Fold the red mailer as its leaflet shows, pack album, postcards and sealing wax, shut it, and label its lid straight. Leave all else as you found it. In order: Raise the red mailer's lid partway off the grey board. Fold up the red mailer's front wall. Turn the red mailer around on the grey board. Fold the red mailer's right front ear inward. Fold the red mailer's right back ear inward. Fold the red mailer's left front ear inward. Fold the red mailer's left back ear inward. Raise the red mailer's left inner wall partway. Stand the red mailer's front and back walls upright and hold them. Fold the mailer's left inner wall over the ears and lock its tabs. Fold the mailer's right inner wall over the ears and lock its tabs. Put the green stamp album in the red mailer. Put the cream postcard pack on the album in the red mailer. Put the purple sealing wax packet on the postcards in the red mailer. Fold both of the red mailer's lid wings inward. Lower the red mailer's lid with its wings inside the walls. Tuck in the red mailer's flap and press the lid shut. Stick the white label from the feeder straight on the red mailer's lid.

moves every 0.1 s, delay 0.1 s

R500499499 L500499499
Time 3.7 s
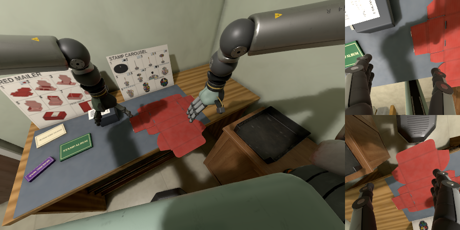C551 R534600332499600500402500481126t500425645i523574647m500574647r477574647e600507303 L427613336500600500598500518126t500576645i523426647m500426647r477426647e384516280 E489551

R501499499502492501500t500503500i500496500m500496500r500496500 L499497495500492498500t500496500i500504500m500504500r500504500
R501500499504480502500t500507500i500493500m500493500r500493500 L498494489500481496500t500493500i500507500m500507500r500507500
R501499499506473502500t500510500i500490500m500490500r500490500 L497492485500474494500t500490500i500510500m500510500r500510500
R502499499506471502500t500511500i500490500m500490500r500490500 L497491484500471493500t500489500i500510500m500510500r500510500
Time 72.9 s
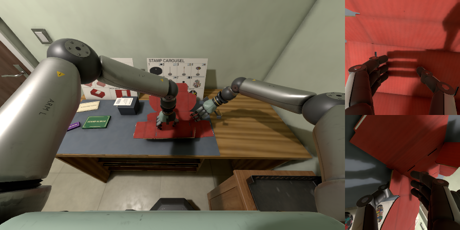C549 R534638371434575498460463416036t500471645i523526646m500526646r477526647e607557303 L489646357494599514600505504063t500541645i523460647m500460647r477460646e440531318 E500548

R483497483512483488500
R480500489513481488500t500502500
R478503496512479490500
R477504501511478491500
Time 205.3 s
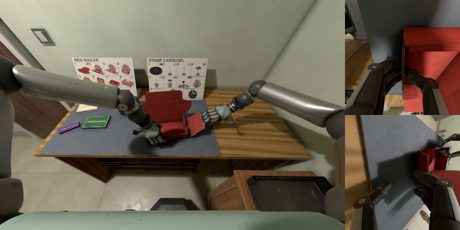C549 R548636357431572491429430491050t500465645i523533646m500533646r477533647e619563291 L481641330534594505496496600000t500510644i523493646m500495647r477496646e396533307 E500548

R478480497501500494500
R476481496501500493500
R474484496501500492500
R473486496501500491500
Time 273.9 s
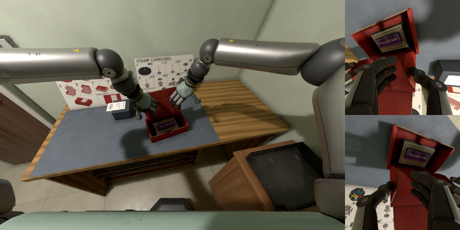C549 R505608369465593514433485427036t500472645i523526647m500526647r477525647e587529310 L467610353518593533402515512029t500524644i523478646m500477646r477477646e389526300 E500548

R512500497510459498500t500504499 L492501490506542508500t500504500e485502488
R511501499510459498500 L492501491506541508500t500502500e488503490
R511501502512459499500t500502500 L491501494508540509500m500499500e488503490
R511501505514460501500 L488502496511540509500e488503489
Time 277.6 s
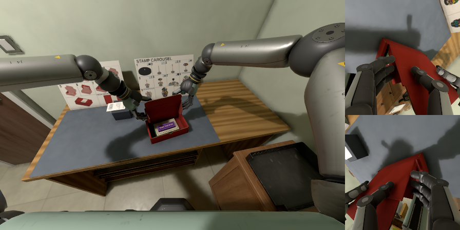C549 R506612369454587484589546495036t500472645i523526647m500526647r477528647e578524312 L465613353546587517565454561036t500528645i523474647m500474647r477473646e378530291 E500548

R507519484498499506500r500497500 L505519484503501494500r500503500e490514493
R507521486499499505500 L503520485503501495500
R507520489500498503500 L502520487502501498500
R507517490501499498500 L501518489500501503500
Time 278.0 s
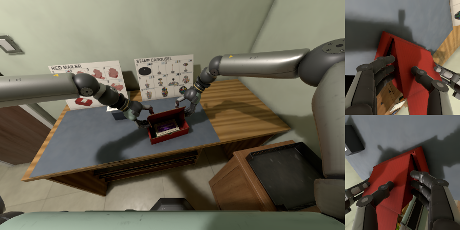C549 R509619362447583481585553495037t500472645i523526647m500526647r477526646e587530311 L467621347553582519562446558037t500528645i523474647m500474647r477474647e372536287 E500548

R506515492503500491500r500497500 L501515491497500509500
R504510494506500483500t500502500 L502511492493500517500
R501506496508500477500e469485506 L503507495491500523500t500498499
R500504497509500476500t500503500 L503504498491500524500
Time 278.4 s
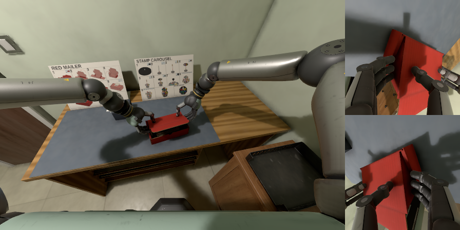C549 R512626359458590485591542498037t500471645i523526647m500526647r477527647e585529311 L467628343542589515569458559037t500529645i523474647m500474647r477474647e378534293 E500548

R499505497509500475500 L503505499491500525500t500497499
R498505498509500475500r500499500e449491506 L503505500491499526500
R498504498509500477500t500503499r500501500e451498505 L503505500492499524500r500499500
R499502498506500485500r500502500e467501503 L503503499495500514500
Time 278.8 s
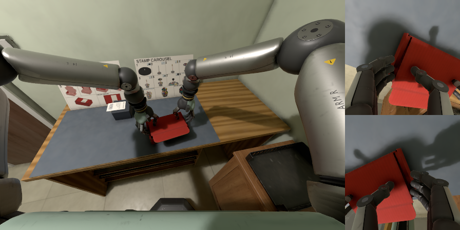C549 R512629359493600497600507501036t500472645i523526647m500526647r477524647e567523313 L467630342507600502578494563036t500528644i523474647m500474647r477476646e404525308 E500548

R500499499 L501499499
R500493501499500502500t500501500 L498493500501500498500r500499500
R499486503498500505500t500499500 L497486502502500496500t500500501
R498483505499500504500 L497483505502500496500
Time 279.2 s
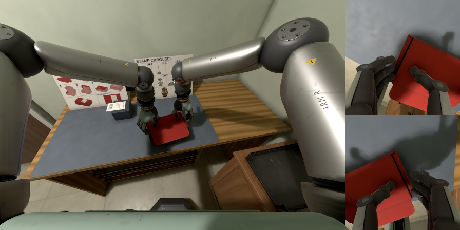C549 R512629358505600501600495501034t500474644i523526647m500526647r477526647e560522314 L467630342496600498578505563034t500526644i523474647m500474647r477475646e413523311 E500548

R498483507499500503500 L498483507501500497500
R497484508 L498484508t500501500
R497485509 L497485508
R498491504 L498491505
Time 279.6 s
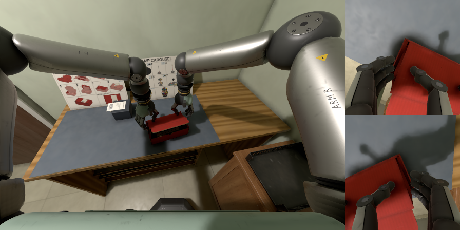C549 R510622362500600500600500501035t500473644i523526647m500526647r477526647e561520313 L466623346500600500578500563035t500527645i523474647m500474647r477474646e409520308 E500548

Le502497499
R501499499
hold
hold
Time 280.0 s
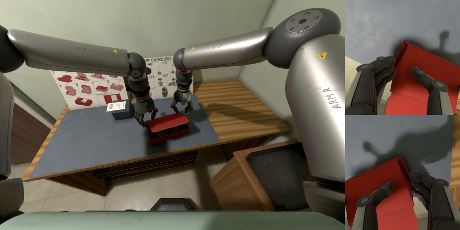C549 R510620363500600500600500501035t500473644i523526647m500526647r477526647e560519312 L465621347500600500578500563035t500527645i523474647m500474647r477474646e409519308 E500548

hold
R500485499498504501500t500496501i500503500m500503500r500504500 L500488499t500497500i500503500m500503500r500503500
R499473500495510503500t500492501i500507500m500507500r500507500 L501477498501499499500t500494498i500503499m500504499r500503499
R499477500489520504500t500489500i500510500m500510500r500510500 L504476495501494498500t500499500i500501500m500501500r500501500
